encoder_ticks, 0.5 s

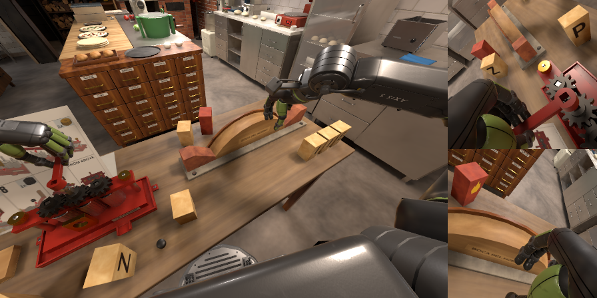R joints 123 69 -107 126 -104 74 -122, 440 -265 1007, 0 0 -100, 100 0 0, 38, tips 15 20 125, 24 73 125, 7 73 125, -10 40 66, -22 39 59. L joints 119 75 -109 93 127 -80 -58, 424 358 998, -2 4 -100, -26 97 4, 11, tips 16 -38 123, 22 -64 125, 4 -63 123, -13 -71 122, -27 -73 109. Torso joints 351. Base. Camera 97 -18 1317, 64 -15 -76, -23 -97 0
3445,2837,826,3478,863,2885,665,38,15,20,125,24,73,125,7,73,125,-10,40,66,-22,39,59,3403,2902,804,3102,3496,1138,1384,11,16,-38,123,22,-64,125,4,-63,123,-13,-71,122,-27,-73,109,351,0,0,2048

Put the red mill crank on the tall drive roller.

3445,2837,826,3478,863,2885,665,38,15,20,124,24,73,125,6,72,124,-10,40,66,-21,39,60,3385,2900,803,3106,3501,1147,1373,0,16,-52,118,22,-57,123,5,-57,121,-13,-71,122,-27,-73,109,351,0,0,2048
